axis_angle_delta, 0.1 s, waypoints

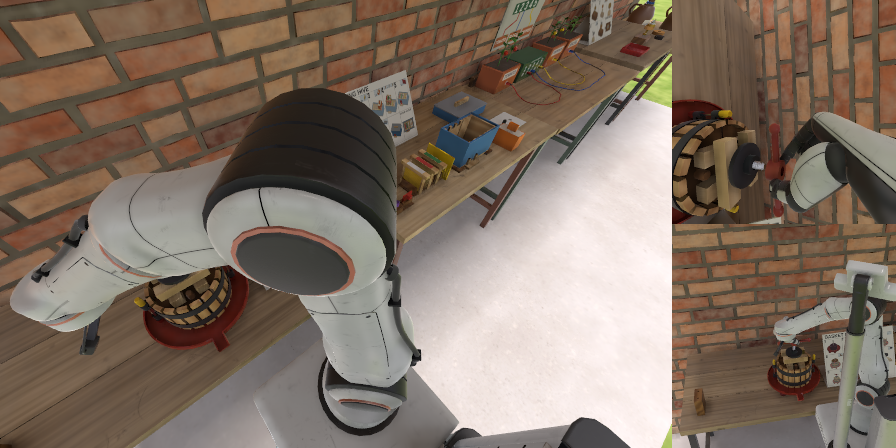R 548 209 309, 32 -60 -73, 88 48 -1, 15, tips 22 41 176, 21 91 177, 9 64 89, -14 60 80, -31 59 73. Base. Camera 1 111 862, 50 -39 -77, -62 -79 0

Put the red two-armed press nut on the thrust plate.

position: 0.1 0.1 -0.7; gripper: 0.1; thumb: 0.2 2.8 -0.9; index: 0.4 -2.7 -1.0; middle: 0.0 0.0 0.0; ring: 0.0 0.1 -0.1; little: 0.1 0.0 0.0
base: 0.0 0.0 0.0
